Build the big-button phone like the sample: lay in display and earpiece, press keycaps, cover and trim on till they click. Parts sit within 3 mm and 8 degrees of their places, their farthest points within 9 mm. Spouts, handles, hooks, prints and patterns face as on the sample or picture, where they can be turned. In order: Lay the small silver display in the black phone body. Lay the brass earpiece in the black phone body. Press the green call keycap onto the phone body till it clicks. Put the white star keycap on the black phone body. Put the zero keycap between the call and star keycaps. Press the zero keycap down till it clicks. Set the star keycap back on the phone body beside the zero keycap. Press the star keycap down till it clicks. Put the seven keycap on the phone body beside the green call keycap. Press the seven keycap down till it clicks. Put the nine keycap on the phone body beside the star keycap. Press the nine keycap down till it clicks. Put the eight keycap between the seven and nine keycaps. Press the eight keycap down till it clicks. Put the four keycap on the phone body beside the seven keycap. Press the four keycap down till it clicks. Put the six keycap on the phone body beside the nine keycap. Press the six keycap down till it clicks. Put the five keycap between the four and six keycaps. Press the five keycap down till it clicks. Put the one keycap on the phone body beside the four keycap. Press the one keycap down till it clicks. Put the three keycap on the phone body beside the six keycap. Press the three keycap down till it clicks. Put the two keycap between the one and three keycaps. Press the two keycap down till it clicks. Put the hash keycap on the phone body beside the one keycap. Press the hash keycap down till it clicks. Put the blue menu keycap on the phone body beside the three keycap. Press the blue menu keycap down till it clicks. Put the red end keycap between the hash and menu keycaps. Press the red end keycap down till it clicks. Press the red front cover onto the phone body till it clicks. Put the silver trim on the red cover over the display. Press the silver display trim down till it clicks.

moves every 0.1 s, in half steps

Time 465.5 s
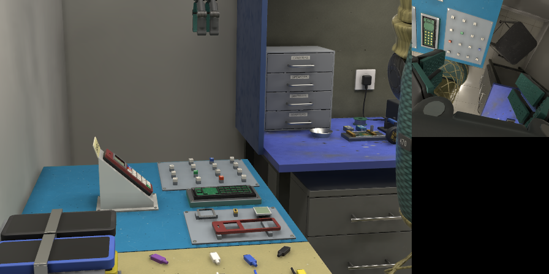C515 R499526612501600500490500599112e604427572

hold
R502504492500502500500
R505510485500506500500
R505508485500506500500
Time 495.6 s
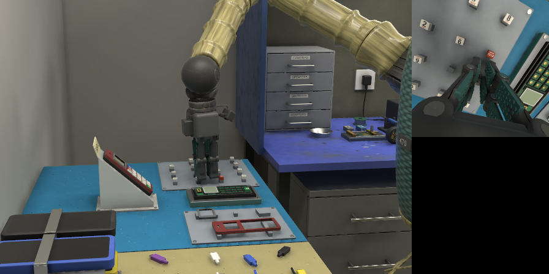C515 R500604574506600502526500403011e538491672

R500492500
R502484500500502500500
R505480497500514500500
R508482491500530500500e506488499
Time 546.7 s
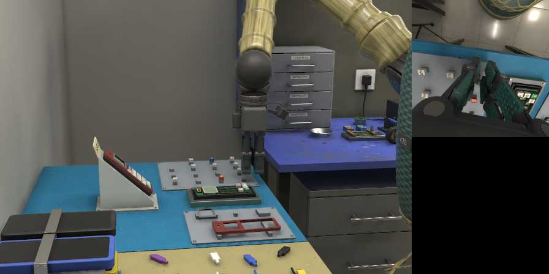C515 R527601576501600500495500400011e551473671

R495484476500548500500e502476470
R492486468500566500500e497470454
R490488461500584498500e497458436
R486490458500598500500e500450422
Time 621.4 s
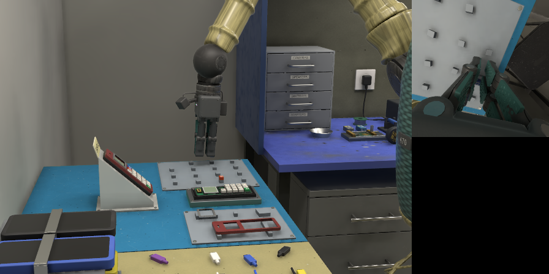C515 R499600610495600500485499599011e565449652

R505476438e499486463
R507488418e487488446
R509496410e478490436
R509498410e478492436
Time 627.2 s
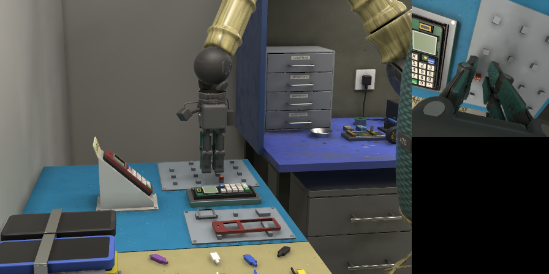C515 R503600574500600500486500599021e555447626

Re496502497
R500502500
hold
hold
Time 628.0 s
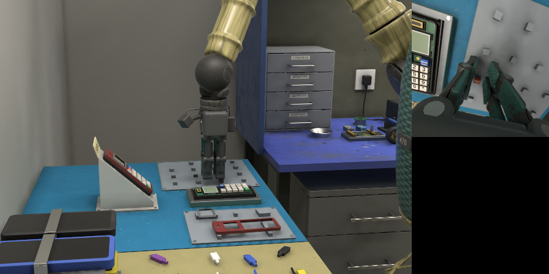C515 R504604574500600501487499599021e553448624

hold
hold
R500500500500500500488
hold
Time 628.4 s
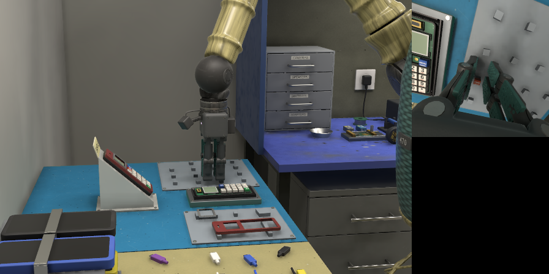C515 R504605574500600501487499599019e553449623

hold
hold
hold
R500500498500500500497
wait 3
R500492500
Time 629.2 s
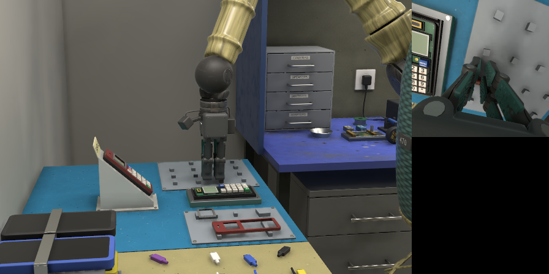C515 R504604574500600501487499599011e553449623

R501482496
R501472478
R501468455
R501478427e498496461
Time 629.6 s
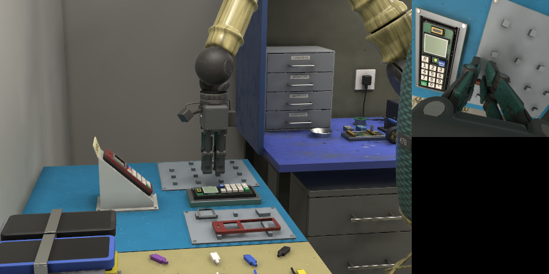C515 R504598567500600501487499599011e555446622

R501492406e486504442
R500502412
R501506429
R501508455
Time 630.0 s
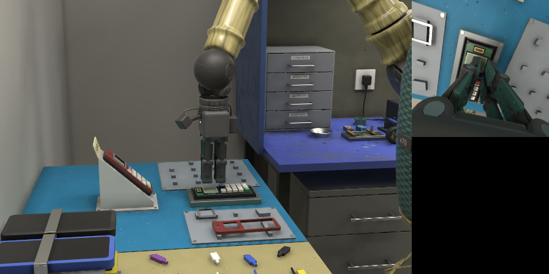C515 R503599550500600501487499599011e552447609

R501510478
R500506492
hold
hold
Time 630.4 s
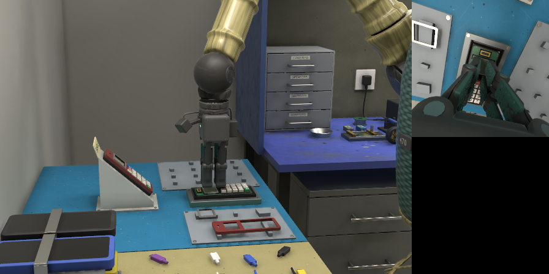C515 R504600548500600501487499599011e551448606

hold
hold
R500504500
R500508500
R500508500
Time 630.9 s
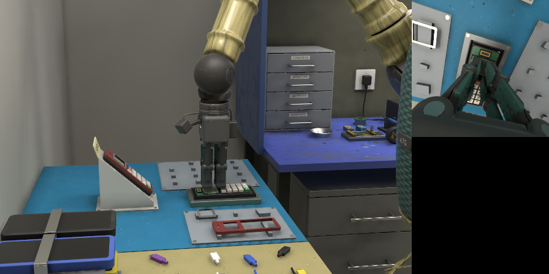C515 R503601548500600501487499599011e551449606

R500504498
R500502498
hold
hold
R500500500500498500505
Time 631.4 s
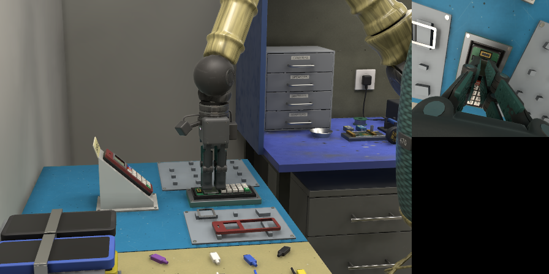C515 R503602548500600501487499599011e550449605

hold
R500502500500500500500
hold
R502498500
R502494500
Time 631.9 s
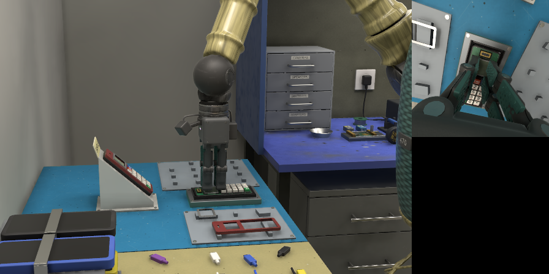C515 R504601548500600501486499599016e550449606

R502494500500500502484
hold
R500498498500500500500
hold
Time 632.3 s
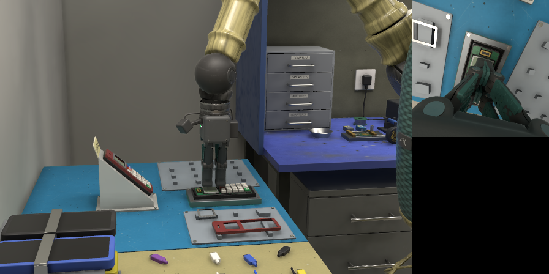C515 R504601548500600501486499599000e551448606

R502502500
R502506500
R502510500
R502512500
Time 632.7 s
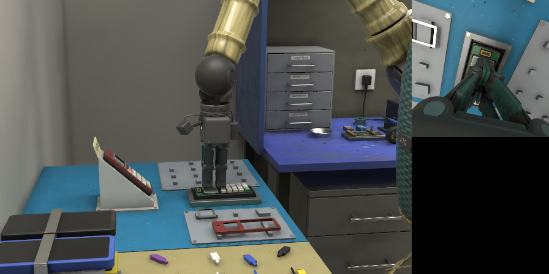C515 R504602548500600501486499599000e551449605

R502516500
R502530500
R500534500
R500534500
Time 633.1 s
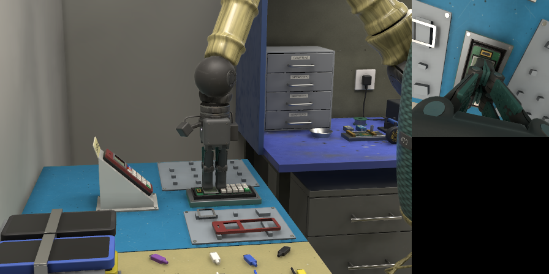C515 R504602548500600501486499599000e549449605

hold
hold
R502516500e500502492
R502500500
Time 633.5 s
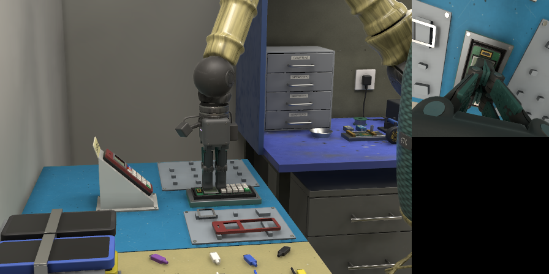C515 R504602548501600501486499599000e549450606

R502490500
R503484496500500502540
R507482475500500500540
R514486452500498500540
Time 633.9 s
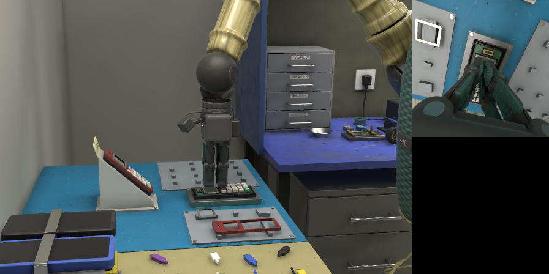C515 R505599546500600500486500599017e552448605

R521492427500498500540
R527496412500498500519e501502437
R530500406e500506433
R529502408e502508433
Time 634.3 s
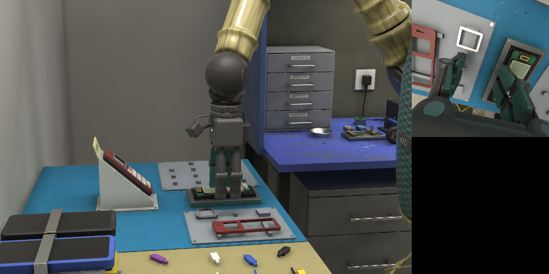C515 R510598528500600501485499599059e553448592

R530502406500498500500
R529502408
R525506421498498500500
R518510441498498500500
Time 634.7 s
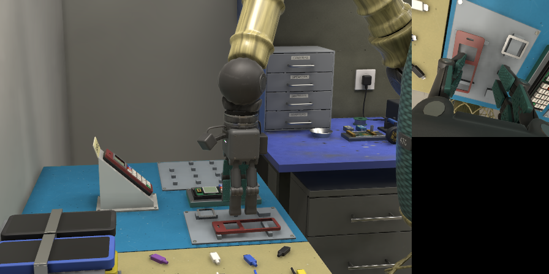C515 R516599508500600501484499599059e554450577

R510512463
R506512481
R504508493
hold
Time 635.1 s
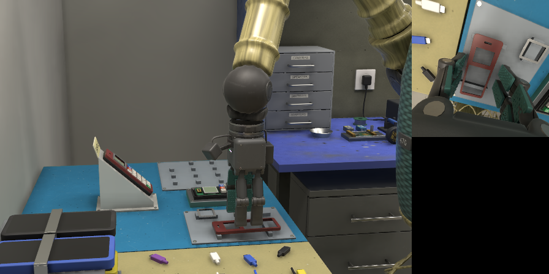C515 R517601503500600501483499599059e554452571

R500500502
hold
R500502500
R502510498
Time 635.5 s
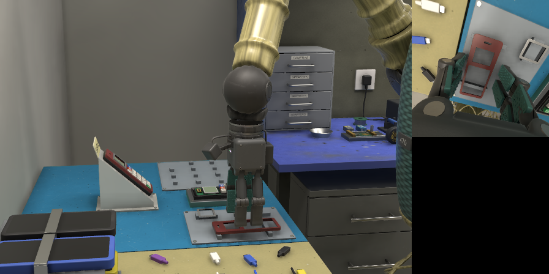C515 R517602503500600501483499599059e554452572

R505518497
R502518498e491510494
R500512500
R500506500
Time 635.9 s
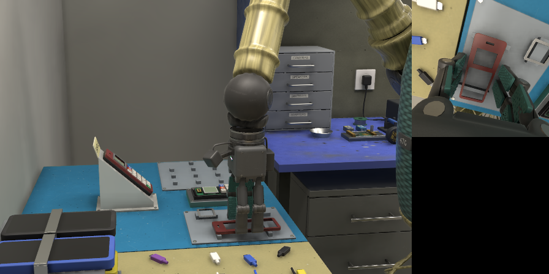C515 R518605503500600501483499599059e552453570

hold
hold
R500500500500498500482
hold
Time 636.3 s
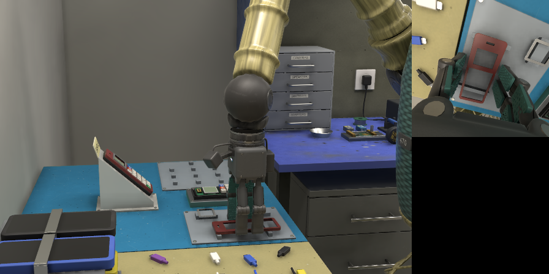C515 R518605503500600501483499599058e552454570

R500500500500500500500
hold
hold
hold
R502492500
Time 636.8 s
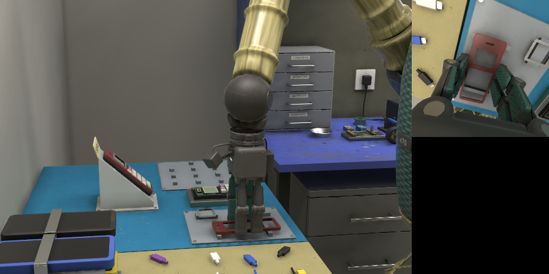C515 R518605503500600501483499599050e552454570

R502484502
R496474520500502500500
R490468541
R484476568
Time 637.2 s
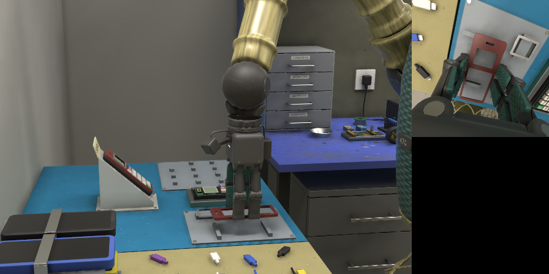C515 R516599509499600500484500599050e554450575

R479488590500502500500e498484571
R480496598e495488574
R477498599502502498500e498490571
R478500598502502498500e498492567
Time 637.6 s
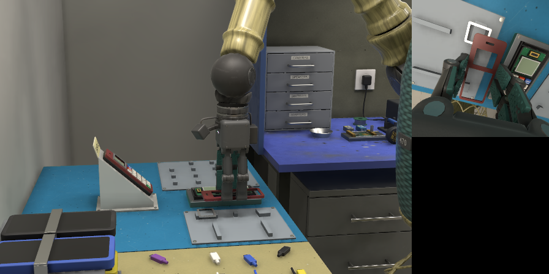C515 R512599531500600500485500599050e553447592

R479502592502502500500e501494566
R481504580
R487506565500502500500
R490508541500504500500
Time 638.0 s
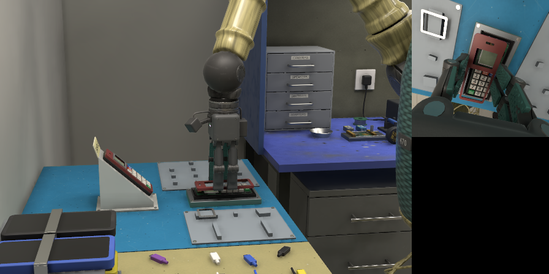C515 R508600547500600500487500599050e553447605

R496508520
R499506506
R500502500502500500500
hold
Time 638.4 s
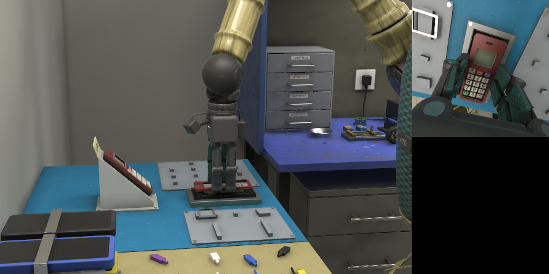C515 R508601549500600501488499599050e553447605

hold
R502504500
R502508500
R500510500
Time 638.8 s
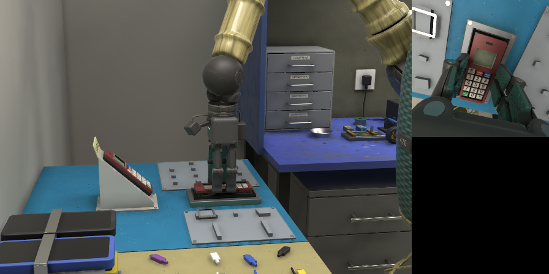C515 R508602549500600501488499599050e553447605

R500508498
hold
R500502500
hold
hold
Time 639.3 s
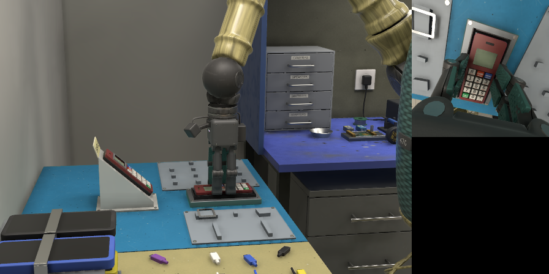C515 R508603549500600501488499599050e552448604

hold
R500504500
R500510500
R500522500
R500532500
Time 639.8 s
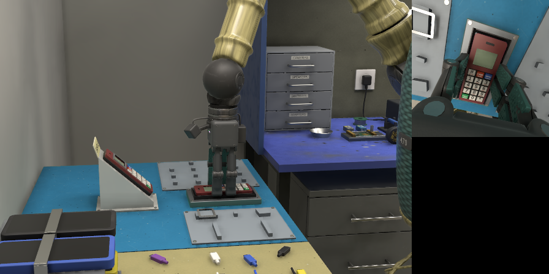C515 R508604549500600501487499599050e552448603

R500532500
R500530500
hold
hold
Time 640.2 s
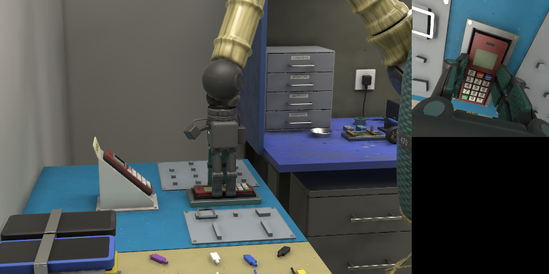C515 R508604549500600500487500599050e551449604

R500516500
R500504500502500500510
R500502500502500500509
hold
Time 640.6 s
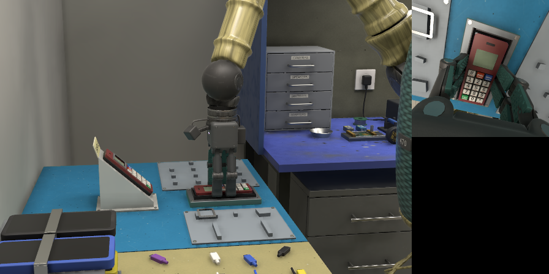C515 R508604549500600501487499599057e551448604

hold
R500496500e499498506
R500480500
R499464496
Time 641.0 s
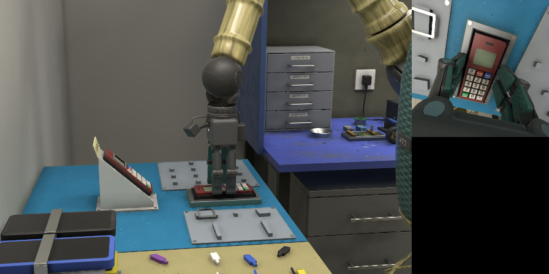C515 R508601549500600501487499599059e552448605

R494462480
R485472464500500500491
R471488441
R466500426
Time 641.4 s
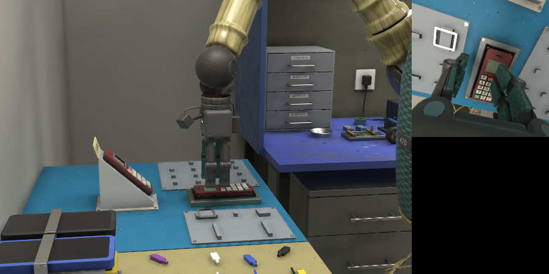C515 R503596539500600501487499599050e553447603

R466510419e468528448
R467512422498498502500e467532450
R471518435e472530455
R478520450e478526461
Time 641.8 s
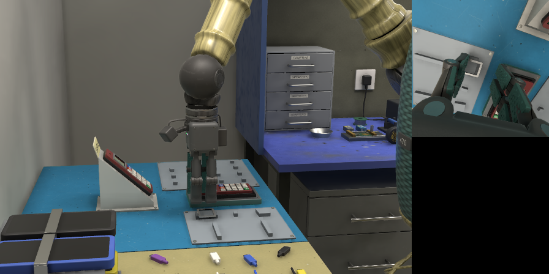C515 R497600523500600501486499599050e546454592

R488518471e485518474
R497514487e491510486
R498508498e495504495
Re498502500
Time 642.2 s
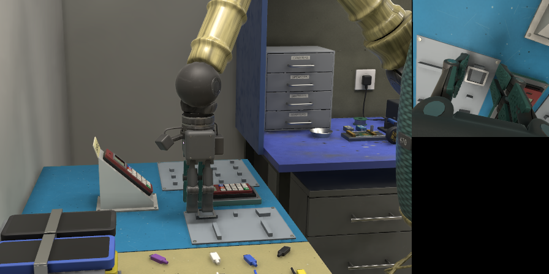C515 R495602521500600500487500599050e543456588

hold
hold
R503508496
R503518495
R503518496
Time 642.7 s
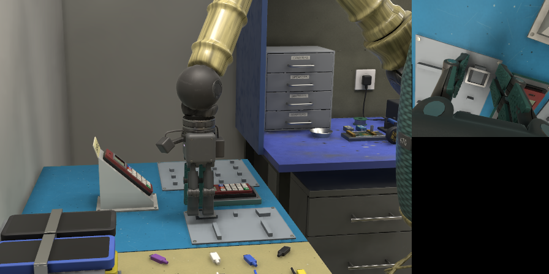C515 R496604520500600500487500599050e543457586

R500512498
hold
hold
R500500500500500500487
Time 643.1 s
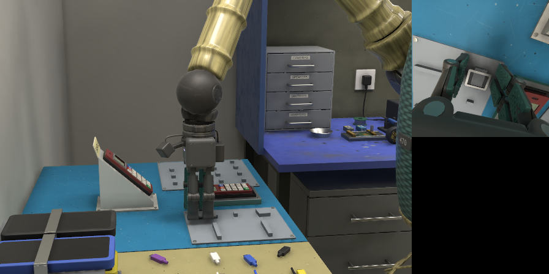C515 R496606520500600500487500599050e542458586

hold
hold
hold
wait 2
R502492500
